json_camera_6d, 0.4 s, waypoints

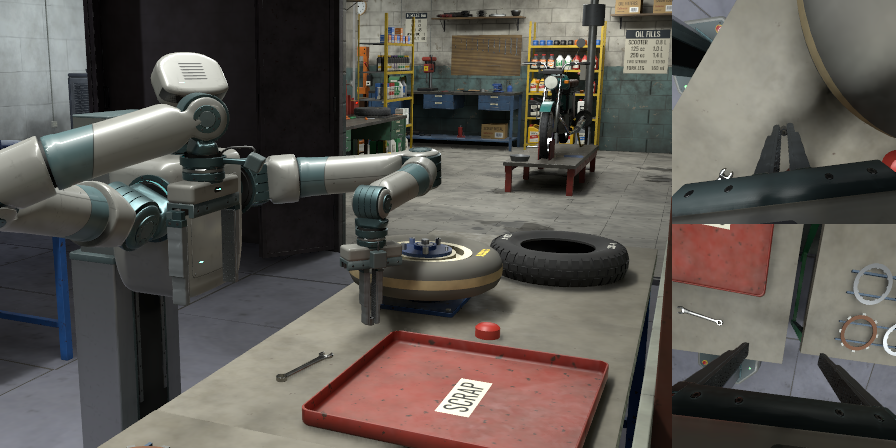R -200 94 1255, 0 98 20, -40 18 -90, 128. L 76 207 1781, 0 98 20, 92 -8 38, 12. Base. Camera 1354, 0 -98 -20
{"right": {"position": [-0.200, 0.094, 1.255], "rotation": [0.915, 0.083, -0.394, -0.403, 0.184, -0.897], "gripper": 0.128}, "left": {"position": [0.076, 0.207, 1.781], "rotation": [-0.389, -0.185, 0.903, 0.921, -0.076, 0.381], "gripper": 0.012}, "base": [0.000, 0.000, 0.000]}

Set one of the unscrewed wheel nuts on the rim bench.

{"right": {"position": [-0.200, 0.095, 1.255], "rotation": [0.915, 0.082, -0.394, -0.403, 0.183, -0.897], "gripper": 0.128}, "left": {"position": [0.076, 0.227, 1.786], "rotation": [-0.364, -0.188, 0.912, 0.932, -0.071, 0.357], "gripper": 0.000}, "base": [0.000, 0.000, 0.000]}
